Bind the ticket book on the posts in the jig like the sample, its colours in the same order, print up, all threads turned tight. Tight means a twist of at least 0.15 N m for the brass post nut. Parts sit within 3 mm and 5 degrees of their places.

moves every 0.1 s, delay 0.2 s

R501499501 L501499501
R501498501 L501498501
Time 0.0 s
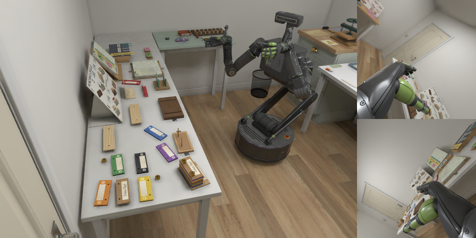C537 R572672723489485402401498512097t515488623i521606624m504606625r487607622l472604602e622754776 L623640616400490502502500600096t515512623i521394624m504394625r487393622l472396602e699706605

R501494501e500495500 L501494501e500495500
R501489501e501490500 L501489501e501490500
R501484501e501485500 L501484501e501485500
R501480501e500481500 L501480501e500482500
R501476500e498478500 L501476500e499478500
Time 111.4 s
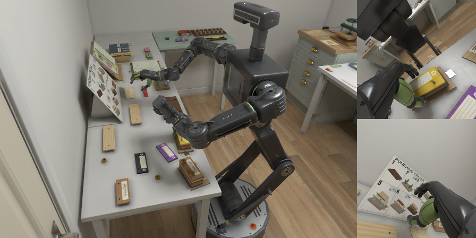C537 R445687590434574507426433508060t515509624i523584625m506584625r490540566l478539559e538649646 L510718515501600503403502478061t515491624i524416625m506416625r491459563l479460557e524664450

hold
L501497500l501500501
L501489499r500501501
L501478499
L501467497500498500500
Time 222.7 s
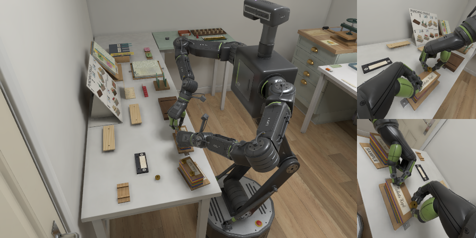C537 R503710521500600500422500437015t512529624i524559625m505558624r490541557l478541552e510640609 L515712501515570570597501478000t517458624i524449625m506455619r490459561l478460555e570647404

R500499498500538500500e492513467
R500499498500537500500t509515496m500497499r500502499
R500499498500537500500
R500499499501533500500e498512467
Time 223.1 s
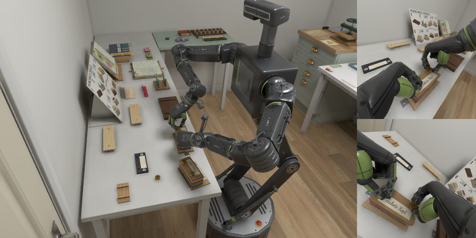C537 R503710521500600499402500481015t511528624i524558625m506557624r490542556l478542551e507644600 L515712501515570570597501478000t517458624i524449625m506455619r490459561l478460555e570647404

R500499499501520500500i499495498m500494497
hold
Rt502515496i499497499
Rt497510498i499499500m500494498
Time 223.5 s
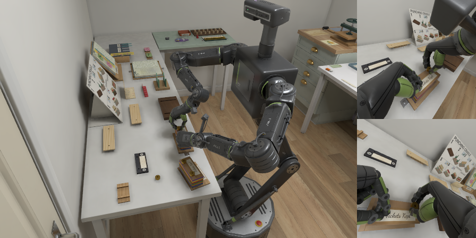C537 R503710521500600499402500519015t518529624i523556624m506560625r490543556l478542551e506649588 L515711501515570570597502478000t517458624i524449625m506454620r490459561l478460555e570648404

Rt496509498
Rt495510497i500498499
Rt497507498i500498499m500495498
Rt500502500i500499500m500499500
Rt501499500i500502500m500501500
Rt500497500i500504500m500504500
Rt499495499i500509500m500507499r500499501l500500501
Rt496495500i500509501m500507500r500498504l500498504
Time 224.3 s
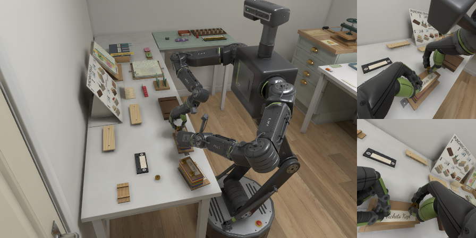C537 R503710521500600500402500519016t520529625i523557625m506561626r490543556l478542551e506649588 L515711501515570570597502478000t517458624i524449625m506454620r490459561l478460555e570648404

Rt496496500m500504500r500499503l500499503
Rt497501500r500498506l501498505
R500500500500494500500t498502500r500499504l500500503
R500500500500477500500r500500504l500500503
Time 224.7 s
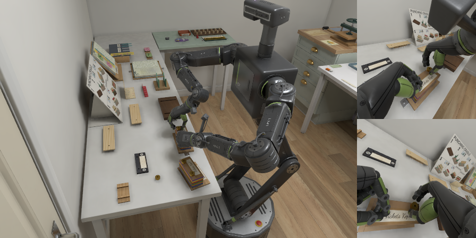C537 R503710521500600500402500519030t517523624i523567625m506568625r490542559l478540554e506649588 L515712501515570570597502478000t517458624i524449625m506455619r490459561l478460555e570648404

R501499500500461500500r500500502l500500502e502482535
R502499500500454500500r500500502
R501499500500454500500r500500502l501500501
R501500500500453500500r500500502l501500501e509481538
